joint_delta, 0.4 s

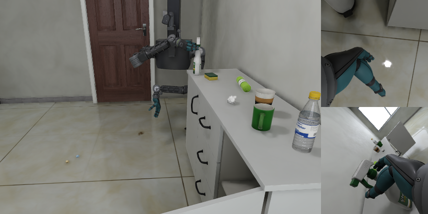R joints 84 6 -61 103 41 -55 132, 458 250 1008, -6 99 -16, 99 5 -10, 80, tips 15 -1 125, 24 94 126, 6 94 125, -10 40 66. L joints 31 4 -77 91 20 -89 -135, 386 -118 403, 66 -36 -65, 52 -40 75, 96, tips 15 12 123, 21 -106 124, 4 -107 125, -13 -107 122. Torso joints 8. Base. Camera 2304 369 1281, -90 -20 -38, -21 98 -1

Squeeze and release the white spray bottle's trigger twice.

R500495499500487490511484t500511500i500489500m500488500r500500500 L500500500501500500500500t500500500i500500500m500500500
